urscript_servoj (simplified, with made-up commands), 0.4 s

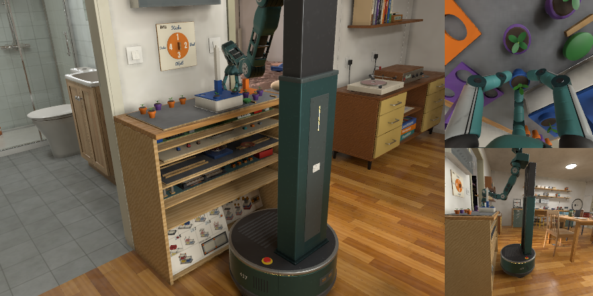R joints 16 20 93 -24 -89 -136, 489 -146 868, -5 11 -99, -44 89 12, 34, tips 0 -23 152, 22 13 152, -24 14 152. Torso joints 713. Base. Camera -976 1150 1307, 72 -59 -37, -65 -76 -4
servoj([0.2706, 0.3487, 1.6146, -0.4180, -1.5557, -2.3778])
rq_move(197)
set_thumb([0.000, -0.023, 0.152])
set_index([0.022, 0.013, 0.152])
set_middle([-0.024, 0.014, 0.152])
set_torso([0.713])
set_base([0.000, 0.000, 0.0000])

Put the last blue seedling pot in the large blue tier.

servoj([0.2459, 0.3574, 1.8052, -0.3934, -1.6786, -2.4536])
rq_move(223)
set_thumb([0.000, -0.017, 0.150])
set_index([0.014, 0.008, 0.149])
set_middle([-0.016, 0.010, 0.150])
set_base([0.000, 0.000, -0.0005])
